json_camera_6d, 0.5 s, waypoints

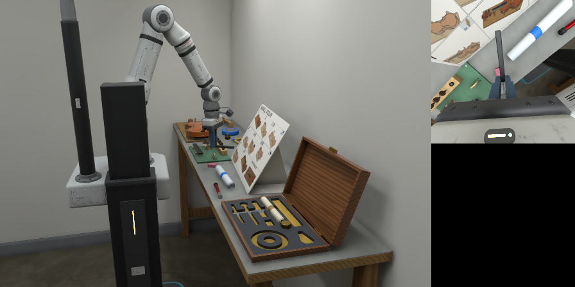R -8 3 1611, 5 96 27, -43 26 -86, 9. Base. Camera 582, -1 -96 -29
{"arm": {"position": [-0.008, 0.003, 1.611], "rotation": [0.902, 0.073, -0.425, -0.429, 0.263, -0.864], "gripper": 0.009}, "base": [0.000, 0.000, 0.000]}

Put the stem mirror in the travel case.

{"arm": {"position": [0.042, 0.057, 1.427], "rotation": [0.666, 0.130, -0.734, -0.743, 0.193, -0.640], "gripper": 0.000}, "base": [0.000, 0.000, 0.001]}
